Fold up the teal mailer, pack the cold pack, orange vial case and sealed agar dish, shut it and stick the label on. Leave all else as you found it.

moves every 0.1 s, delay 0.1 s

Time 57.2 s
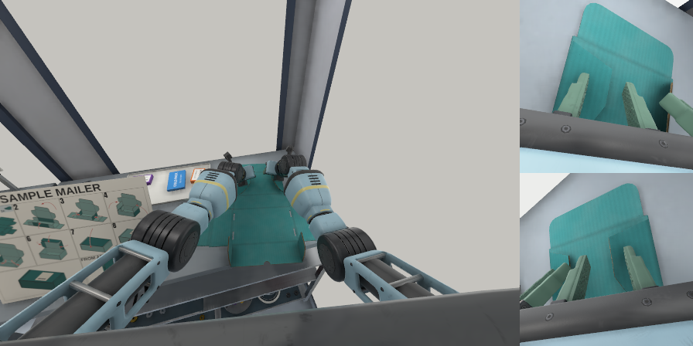C542 R512633407475574563596525510045e546600299 L483645405521574565594466509045e454584298 E495542

R530472493500500489500
R531487479495499492500
R532499468492499494500
R531504464490499496500 L499506499
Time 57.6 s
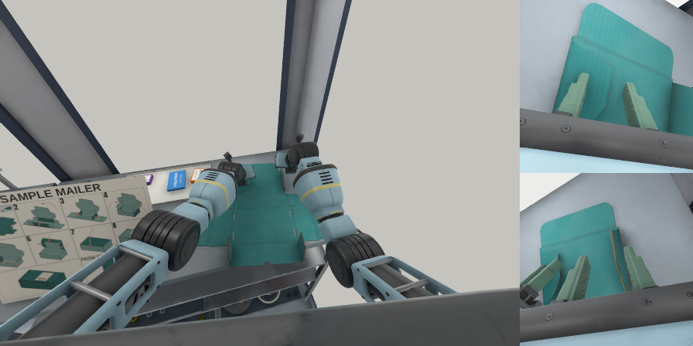C542 R524627399482579558598515510045e552606296 L483645405520574564594466509045e454584298 E495542

R527505468490499497500 L497498499500500500500
R520504475492499497500 L493488498500499502500
R516503478493499497500 L490478499501499503500
R516502478494499498500 L489473499502499504500
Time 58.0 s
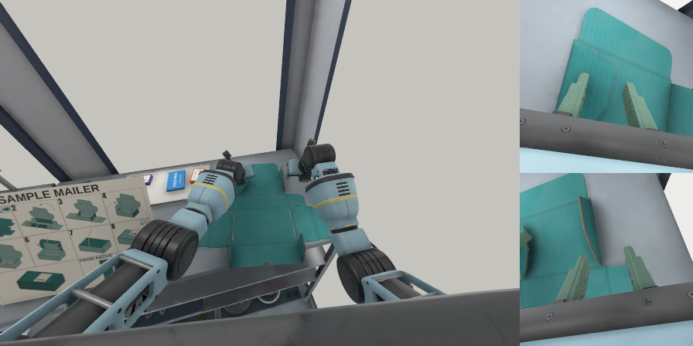C542 R534629386485587548599512509045e558610290 L481640404518574565595469509045e451590294 E495542

R517504477494499498500 L483469497502499508500
R517505478493499498500 L476467495501499511500e484510496
R511503487 L473476484497500510500
R504502496 L473492470493501507500
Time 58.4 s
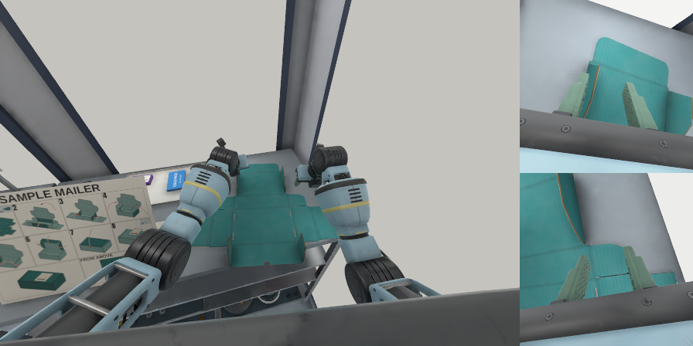C542 R540630378487590541599510510045e562613288 L472627401508576565598482509045e445596292 E495542

L475502461490501504500
L476505457489501502500
L476506455488501502500
L477507456488501502500
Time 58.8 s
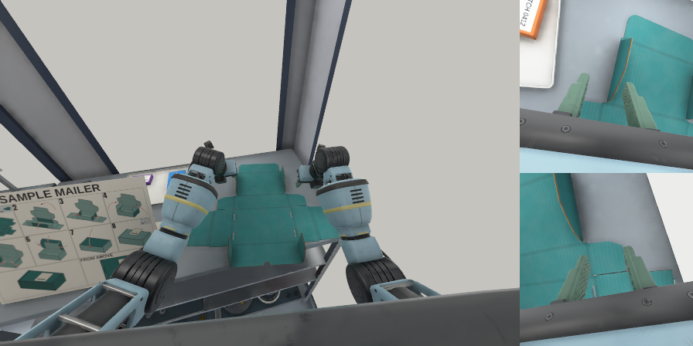C542 R541630378487591540599510510045e562613288 L462628383505585553599488510045e438606284 E495542

L481506462489501501500
L485505471491501501500
L491503484
hold
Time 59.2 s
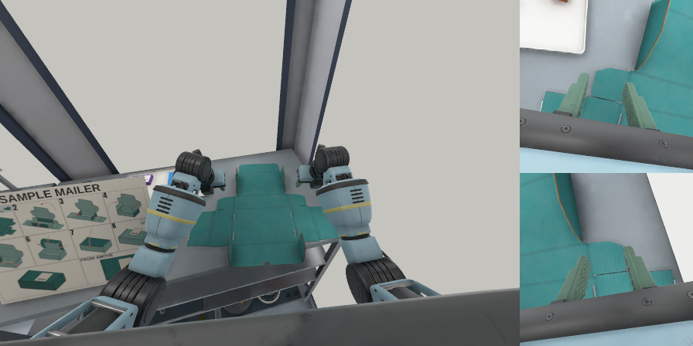C542 R541630378487590540599510510045e562613288 L455629370505590543599490509045e433611279 E495542

L500502500499500500500
hold
R500502499499500500500 L501503500499500500500
R501512498496500499500 L502512500496501500500
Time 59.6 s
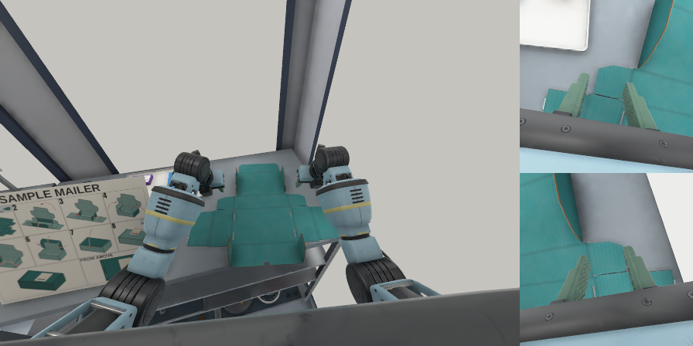C542 R541630378487591540599510510045e562613288 L455630370505591542599490509045e433611279 E495542

R503523496493501499500 L503523501493502500500
R504531496491501500500 L504531502491503499500
R504534497491501500500 L504534502491503499500
R501528498492501499500 L502528501492502500500
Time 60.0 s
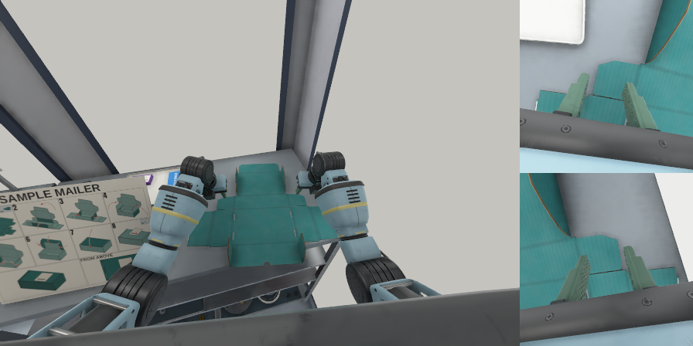C542 R542642376488595529599510507045e562613288 L457641370507595530599490507045e435609281 E495542

R499522499494500499500 L502522500494501500500
R498515500496499500500 L502515500496501499500
R498512499497500500500 L503512500
R495506499 L505506501499500500500
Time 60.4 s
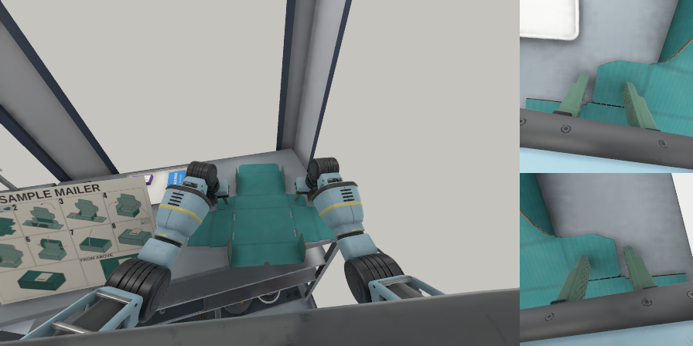C542 R542649376489597522599510506046e561611290 L458649371508597524599490506046e436607283 E495542

R491504499 L508504500
R488504499 L512504500
R487504499 L512504500
L510503500
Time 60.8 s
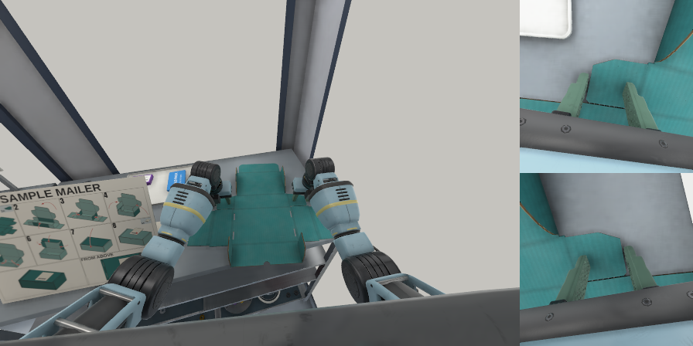C542 R539650376492597522600507506047e559611290 L460649371506597523599492507047e438606284 E495542

hold
hold
R492500499500499503500 L508500500
R491498499 L507498500
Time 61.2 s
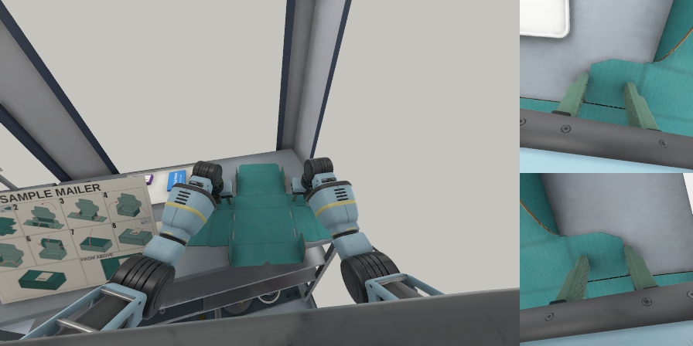C542 R539649376492597522600507506047e559611290 L460649371505597523600493507047e438606284 E495542

R487499498 L503499499
R484500498500499503500 L500500497
R485500498 L501500497
hold
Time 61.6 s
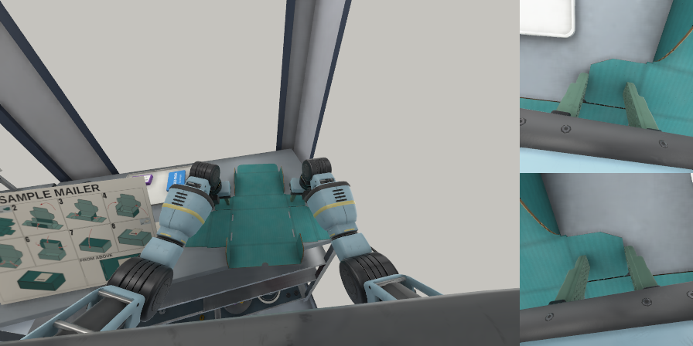C542 R537649375492597522600507506048e558611290 L458649370506597523600493507047e437607283 E495542

hold
hold
R492492499502499503500 L508492500502500498500
R492484499504499503500 L508484500505500498500
